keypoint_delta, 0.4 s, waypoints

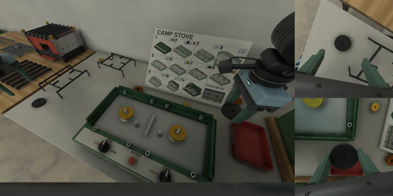R 257 278 194, 1 100 1, 15 -1 99, 57. L -560 339 366, 0 100 0, 16 0 99, 82. Base. Head 0 49. Camera 1320, 0 76 65, 100 0 0

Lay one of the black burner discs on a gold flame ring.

R356531472501500510498500491 L500501500500500500500500500 B500500500 E501500
